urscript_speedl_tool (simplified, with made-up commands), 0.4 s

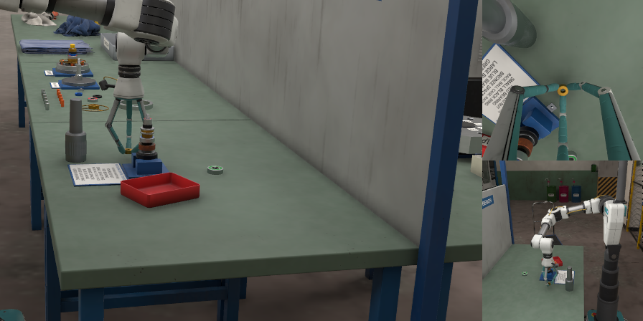R -279 580 2132, 0 100 -1, 81 0 59, 18, tips 0 -15 199, 13 9 199, -13 8 199. Base. Camera 610, 1 27 96, 100 -5 0

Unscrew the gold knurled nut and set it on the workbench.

speedl(in_tool([0.000, -0.001, 0.012, 0.01, 0.02, 0.09]), a=5)
rq_move(250)
set_thumb([0.000, -0.003, 0.000])
set_index([0.000, 0.000, 0.000])
set_middle([0.000, 0.000, 0.000])
set_base([0.000, 0.000, 0.000])
